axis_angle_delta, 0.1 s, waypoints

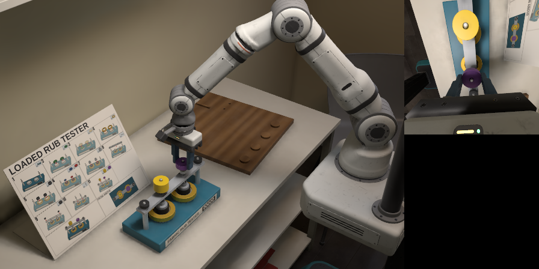R 509 302 177, 0 0 -100, 100 0 0, 42. Base. Camera -286 1307 1203, 47 -66 -58, -81 -59 1

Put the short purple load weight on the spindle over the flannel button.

position: 0.0 0.0 -1.6; rotation: 0.09 -0.12 0.99 0.7; gripper: 3.6
base: 0.1 0.0 0.0
